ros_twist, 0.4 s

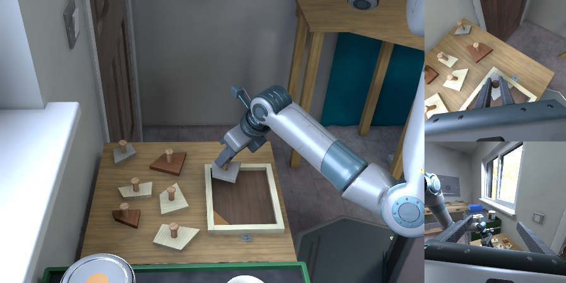R 421 -51 513, 15 99 -7, 98 -15 -8, 128. L 480 257 75, 43 -20 -88, -41 -91 1, 20. Camera 247 1128 858, 23 -74 -63, -95 -31 3

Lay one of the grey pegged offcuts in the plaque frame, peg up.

right_twist: {linear: {x: 0.000, y: 0.000, z: 0.000}, angular: {x: 0.00, y: 0.00, z: 0.00}}
right_gripper: {position: 0.128}
left_twist: {linear: {x: 0.001, y: 0.002, z: -0.003}, angular: {x: 0.01, y: 0.00, z: -0.01}}
left_gripper: {position: 0.000}
